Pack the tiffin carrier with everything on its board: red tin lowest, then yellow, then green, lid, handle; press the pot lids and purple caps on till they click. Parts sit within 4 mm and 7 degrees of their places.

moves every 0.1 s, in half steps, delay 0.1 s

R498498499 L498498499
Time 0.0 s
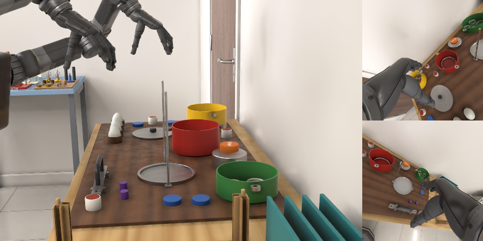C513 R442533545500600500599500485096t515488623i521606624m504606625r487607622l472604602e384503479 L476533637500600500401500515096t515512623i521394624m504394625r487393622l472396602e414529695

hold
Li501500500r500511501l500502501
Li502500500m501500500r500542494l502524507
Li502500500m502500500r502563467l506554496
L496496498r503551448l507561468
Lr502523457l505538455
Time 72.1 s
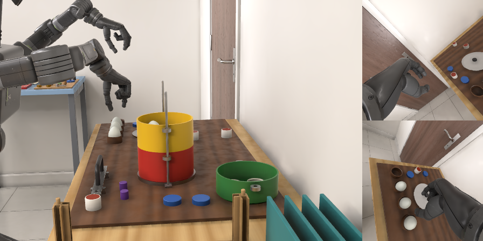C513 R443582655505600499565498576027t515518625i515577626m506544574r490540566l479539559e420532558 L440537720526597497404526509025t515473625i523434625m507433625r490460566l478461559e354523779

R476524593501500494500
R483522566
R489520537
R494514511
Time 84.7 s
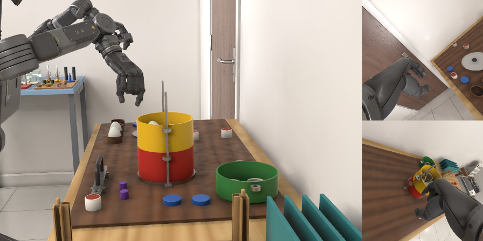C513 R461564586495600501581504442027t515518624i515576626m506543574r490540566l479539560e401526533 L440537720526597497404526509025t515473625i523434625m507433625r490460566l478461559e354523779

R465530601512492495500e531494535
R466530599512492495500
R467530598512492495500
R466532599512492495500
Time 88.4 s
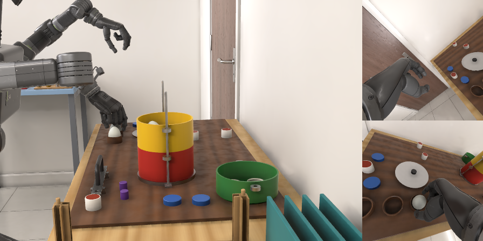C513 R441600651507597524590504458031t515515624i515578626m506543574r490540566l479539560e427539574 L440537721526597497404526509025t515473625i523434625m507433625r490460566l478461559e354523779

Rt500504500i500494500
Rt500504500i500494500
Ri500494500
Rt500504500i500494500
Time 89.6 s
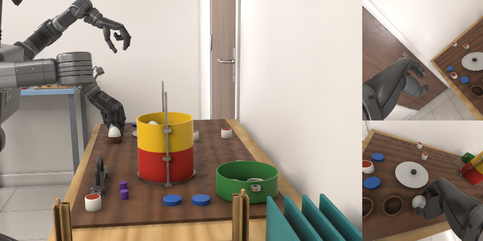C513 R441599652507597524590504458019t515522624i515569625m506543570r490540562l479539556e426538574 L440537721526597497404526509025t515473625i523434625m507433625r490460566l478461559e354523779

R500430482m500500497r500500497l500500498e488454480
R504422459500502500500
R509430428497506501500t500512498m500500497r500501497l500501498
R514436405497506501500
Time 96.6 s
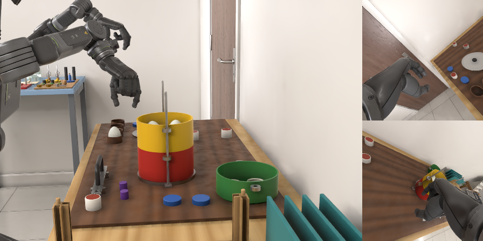C513 R457569594498600492592499461028t515517624i514576626m507543574r490540566l478539559e405527537 L440537720526597497404526509025t515473625i523434625m507433625r490460566l478461559e354523779

R463540605489482508500e560490579
R462540602489484508500e558494587
R461540604489484508500e552480595
R462540602489484508500e544476605
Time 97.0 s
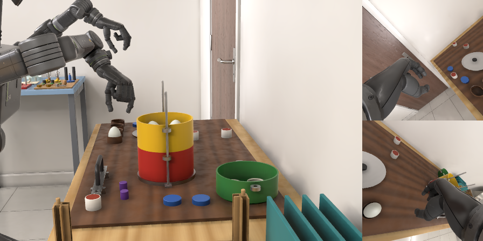C513 R450577615494598483596502473028t515517624i514576626m507543574r490540566l478539559e417525555 L440537720526597497404526509025t515473625i523434625m507433625r490460566l478461559e354523779

R465540597490484506500e538486604
R473538574493488505500e530504581
R480532546496492503500e519510550
R490522519
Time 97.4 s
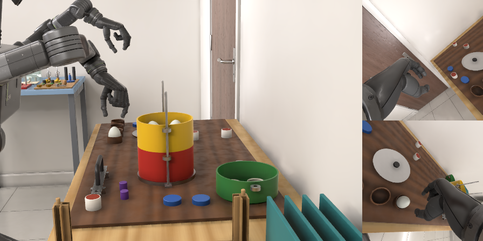C513 R443585633491597475598504482028t515517624i514576626m507543574r490540566l478539559e423524572 L440537721526597497404526509025t515473625i523434625m507433625r490460566l478461559e354523779

R495512504
R498508499
hold
hold
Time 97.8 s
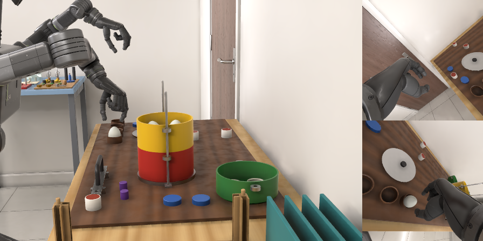C513 R443589635492597475598504483028t515517624i514576626m507543574r490540566l478539559e424525573 L440537720526597497404526509025t515473625i523434625m507433625r490460566l478461559e354523779

R499498497
hold
hold
hold
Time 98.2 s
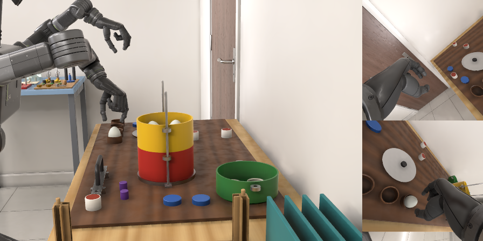C513 R443589635492597475598504483028t515517624i514576626m507543574r490540566l478539559e424525573 L440537721526597497404526509025t515473625i523434625m507433625r490460566l478461559e354523779

hold
R497498496
hold
hold
R499498497
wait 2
R499510497t500495500i500505500
R502524496498502499500
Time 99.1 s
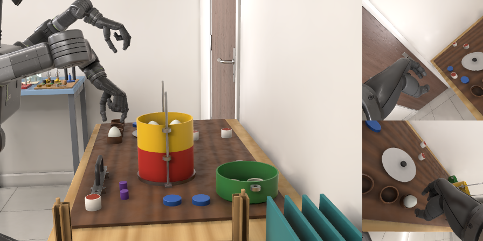C513 R443590634492597475598504483031t515515624i514579626m507543574r490540566l478539559e424525573 L440537721526597497404526509025t515473625i523434625m507433625r490460566l478461559e354523779

R499536497t500496500
R499540497
R498536499
R498528499
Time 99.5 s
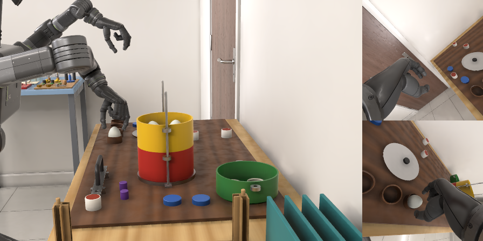C513 R443598634492596474598504482035t515512624i514581626m507543574r490540566l478539559e425530574 L440537721526597497404526509025t515473625i523434625m507433625r490460566l478461559e354523779

R498516499
R499508497
hold
hold
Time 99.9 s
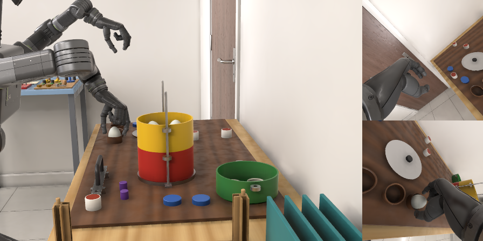C513 R443600634492596475598504482035t515512624i514581626m507543574r490540566l478539559e425532574 L440537721526597497404526509025t515473625i523434625m507433625r490460566l478461559e354523779

R496498498
hold
hold
Rt500506500i500495500
hold
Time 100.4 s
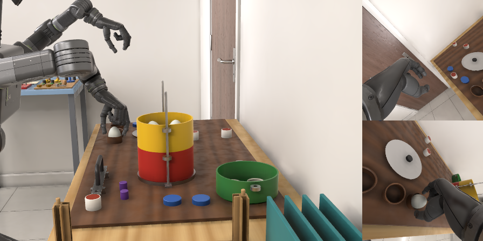C513 R443600634492596475598504482033t515513624i514580626m507543574r490540566l478539559e425532574 L440537721526597497404526509025t515473625i523434625m507433625r490460566l478461559e354523779

Rt500506500i500495500
Rt500504500i500494500
Rt500504500i500494500
Ri500493500
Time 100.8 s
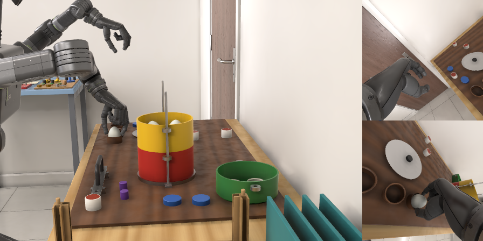C513 R443600634492596475598504482023t515520624i515573626m507543574r490540566l478539559e425532574 L440537721526597497404526509025t515473625i523434625m507433625r490460566l478461559e354523779

Rt500504500i500493500
Rt500502499i501496499
Rt500506499i501493498m500500498r500500498l501500499
Rt501509499i502491498m500500497r500500497l501500497
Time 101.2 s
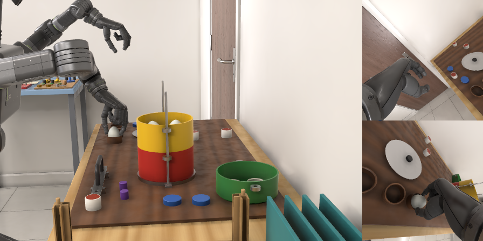C513 R443600634492596475598504482021t515520624i515570625m507543573r490540565l479539559e425532574 L440537721526597497404526509025t515473625i523434625m507433625r490460566l478461559e354523779

R499488497m500500497
R499470497t501510498m500500497r500500497l501500497
R503452486500496500500i501491498m500500497r500500497e488466485
R508440468500490500500t500505499i500495499m500500497l500500498
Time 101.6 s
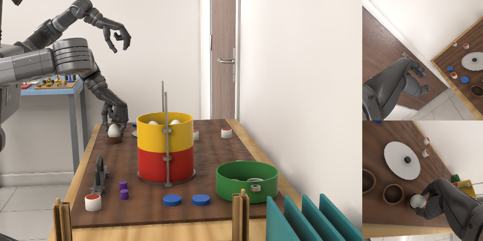C513 R443595634492596474598504483020t515522624i516570626m507543569r490540562l479539556e424528573 L440537721526597497404526509025t515473625i523434625m507433625r490460566l478461559e354523779

R515432445498484499500t500506499i500493499m500500497r500500497l500501498
R524430424498478499500t501508499i501492499m500500497
R529428411498474499500t501509498i501491498m500500497r500501498l500501498
R528428408499472497500t501510498i501490497m500501498r500501498
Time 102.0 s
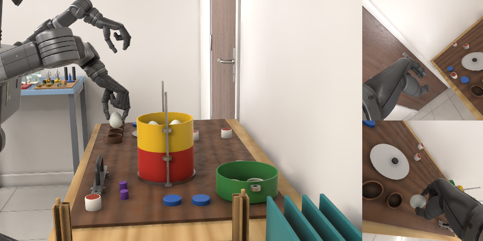C513 R448581620496596472600503497020t515522624i515570626m507543566r490540559l479540553e416522555 L440537720526597497404526509025t515473625i523434625m507433625r490460566l478461559e354523779

R527428410499472497500t501511498i501489497m500501498l500501498e430490400
R528428408498472499500t501512498r499501498e427496407
R530428409498472499500m500501498l500501499e429504420
R531430408497472496500e432514428
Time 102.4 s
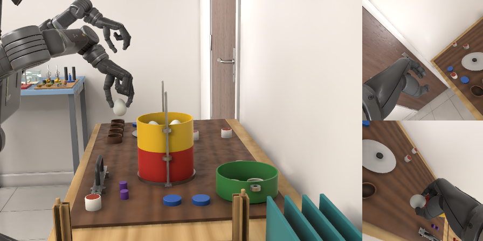C513 R455567601503596472598502517020t515522624i515569625m507544564r490542557l478541551e401522536 L440537720526597497404526509025t515473625i523434625m507433625r490460566l478461559e354523779

R529428407497472496500i502489498r500501499e434518436
R528430408496472498500e443516450
R532434409496470498500e449514460
R542444407497470496500
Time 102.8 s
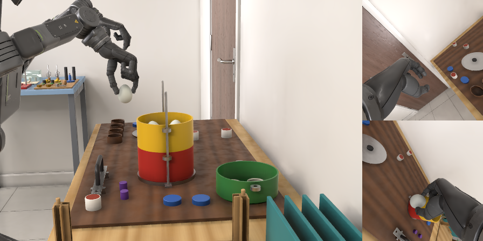C513 R461553582510595472593501537020t515522624i515570625m507545563r490542556l478542551e389525525 L440537720526597497404526509025t515473625i523434625m507433625r490460566l478461559e354523779

R554460406497470496500
R565478410496468498500
R575498413496468498500
R581512418497470496500
